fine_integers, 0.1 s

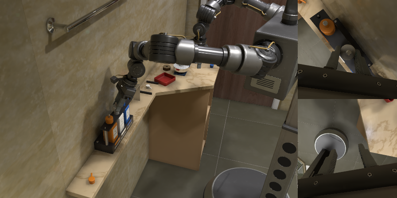R 467 -29 1012, 0 0 -100, 69 -72 0, 52. L 585 520 976, 25 40 -88, 85 -53 0, 33. Base. Camera -192 1318 1743, 50 -67 -55, -80 -60 0
46675,-2893,101211,-29166,-11646,15,5208,58483,51959,97572,-24858,-13692,-6254,3251,0,0,0

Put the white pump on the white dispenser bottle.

46668,-2896,101210,-29165,-11645,16,5208,58502,51980,97097,-24857,-13689,-6264,2388,0,0,3
